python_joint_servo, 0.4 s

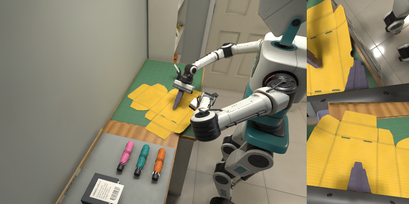R joints 61 23 -85 82 81 -47 -30, 494 51 19, 10 58 -81, 99 -14 2, 0. L joints 80 52 -115 130 53 -48 -14, 338 105 37, 17 -37 -91, -95 19 -25, 0. Torso joints 383. Base. Camera 215 923 851, 34 -67 -66, -89 -46 1
right.servo_j([1.068, 0.403, -1.485, 1.430, 1.411, -0.817, -0.519])
right.gripper.move(0.000)
left.servo_j([1.401, 0.910, -2.007, 2.273, 0.921, -0.833, -0.245])
left.gripper.move(0.000)
torso.move(0.383)
base.move(0.000, 0.000, 0.000)

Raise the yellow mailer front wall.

right.servo_j([1.052, 0.381, -1.497, 1.394, 1.421, -0.823, -0.536])
left.servo_j([1.537, 0.823, -1.983, 2.141, 1.234, -0.860, -0.379])
torso.move(0.381)
